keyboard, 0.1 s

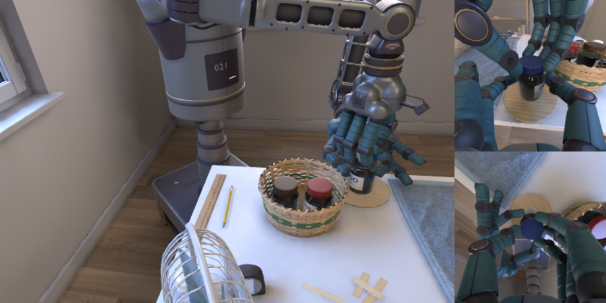R 342 512 756, 0 100 0, -82 0 -58, 54, tips 0 -37 231, 37 23 232, 0 45 235, -37 21 233. L 342 568 765, -11 19 -98, -99 0 11, 64, tips 0 49 232, 37 -140 226, 0 -43 234, -37 -125 232. Camera 632, -4 53 85, 100 8 0

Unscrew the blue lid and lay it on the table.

R> r1 q10 x15 L> x15
